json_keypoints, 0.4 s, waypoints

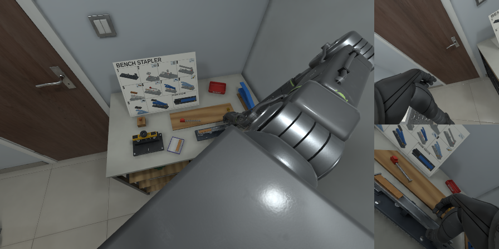R 252 -478 62, 0 0 -100, 86 -50 0, 34, tips 12 16 104, 20 63 105, 5 63 105, -8 33 56, -18 33 50. L 462 338 447, 0 0 -100, -100 0 0, 81, tips 13 10 103, 18 -89 104, 3 -90 105, -11 -90 102, -24 -88 86. Base. Camera 102 -47 720, 38 -36 -85, -68 -73 0
{"right": {"points": [252.5, -478.0, 181.9, 229.1, -464.0, 61.9, 275.7, -491.1, 61.8], "thumb": [12.0, 16.3, 104.3], "index": [20.1, 62.6, 105.0], "middle": [5.1, 63.0, 105.0], "ring": [-8.2, 33.4, 55.7], "little": [-17.7, 32.6, 50.1]}, "left": {"points": [462.1, 338.1, 567.5, 411.5, 338.3, 447.6, 512.1, 338.3, 447.4], "thumb": [12.7, 10.3, 103.3], "index": [17.7, -89.0, 104.2], "middle": [3.3, -89.5, 105.2], "ring": [-10.5, -90.1, 102.1], "little": [-23.7, -87.9, 85.7]}, "base": [0.0, 0.0, 0.000]}

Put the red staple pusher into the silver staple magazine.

{"right": {"points": [321.7, -430.9, 209.6, 299.1, -415.1, 89.7, 343.9, -446.1, 89.5], "thumb": [12.1, 15.8, 104.3], "index": [20.1, 62.9, 105.0], "middle": [5.1, 63.2, 105.0], "ring": [-8.3, 33.4, 55.6], "little": [-17.4, 32.5, 50.2]}, "left": {"points": [462.0, 338.8, 567.4, 411.4, 338.8, 447.5, 512.0, 338.8, 447.3]}, "base": [0.1, 0.1, 0.000]}
